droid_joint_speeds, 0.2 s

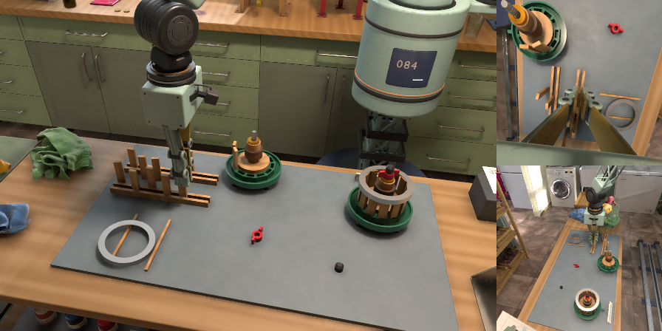R joints 40 57 91 0 32 52, 686 -549 89, 0 0 -100, 100 -4 0, 6. Torso joints 149. Camera 1368 -293 687, -77 -12 -62, -17 99 1

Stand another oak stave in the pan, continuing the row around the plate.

[0.00, 0.00, 0.00, 0.00, 0.00, 0.00, 1.00, 0.000]
